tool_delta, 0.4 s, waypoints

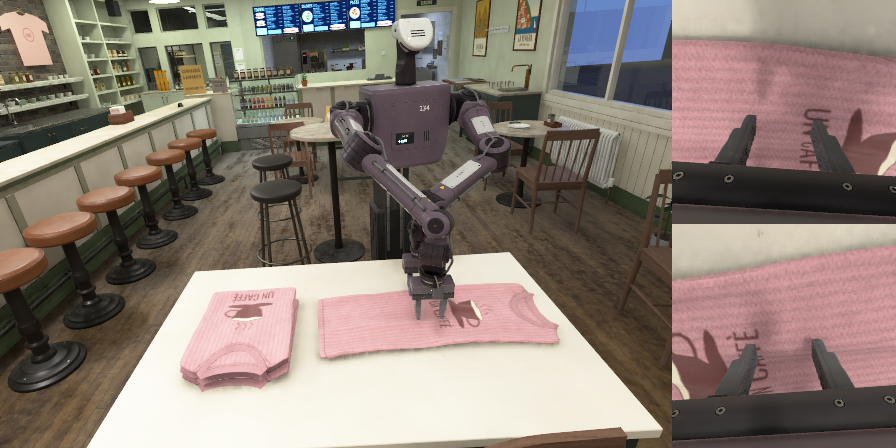R 219 697 870, 0 100 9, -100 0 0, 55. L 218 697 983, 0 100 -9, 100 0 0, 55. Base. Camera 752, -3 42 91, 100 7 0

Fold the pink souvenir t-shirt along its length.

R503500538500500500500 L503500536500500500500 B500500500
